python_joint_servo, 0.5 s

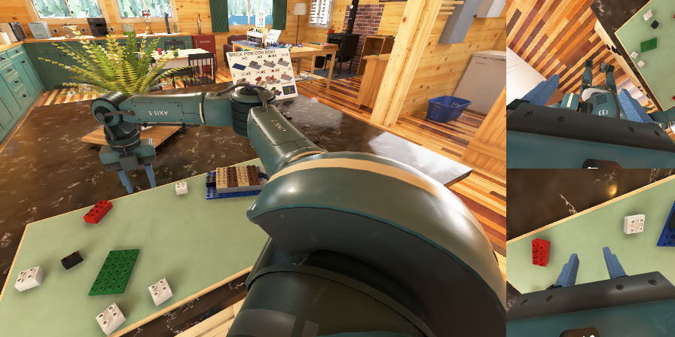R joints 92 52 -94 75 -88 89 65, 540 -364 78, -1 0 -100, -67 -74 0, 46. L joints 163 29 -114 81 -31 115 -128, 312 164 487, 0 0 -100, 0 -100 0, 110. Torso joints 433. Base. Head -64 35. Camera 68 -79 458, 36 -73 -57, -90 -44 0
right.servo_j([1.607, 0.909, -1.633, 1.305, -1.538, 1.549, 1.130])
right.gripper.move(0.046)
left.servo_j([2.841, 0.514, -1.996, 1.421, -0.539, 2.009, -2.235])
left.gripper.move(0.110)
torso.move(0.433)
base.move(0.000, 0.000, 0.000)
head.move(-1.112, 0.611)

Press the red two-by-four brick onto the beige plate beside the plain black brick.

right.servo_j([1.577, 0.538, -1.621, 0.881, -1.535, 1.537, 1.537])
left.servo_j([2.840, 0.513, -1.996, 1.421, -0.538, 2.009, -2.235])
head.move(-1.111, 0.611)
